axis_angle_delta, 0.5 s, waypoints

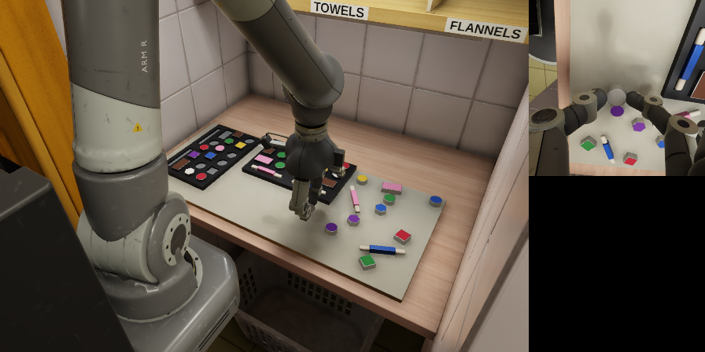R 405 -81 76, 1 0 -100, 99 12 1, 23, tips 0 -25 176, 30 113 166, 0 22 178, -30 118 163. Camera -145 -361 647, 64 45 -63, 55 -83 -4

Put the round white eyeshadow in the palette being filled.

position: 3.2 11.9 0.0; rotation: 0.20 0.18 0.96 1.5; gripper: 0.8; thumb: 0.0 0.3 -0.1; index: 0.0 0.0 0.0; middle: 0.0 -0.4 -0.1; ring: 0.0 0.0 0.0
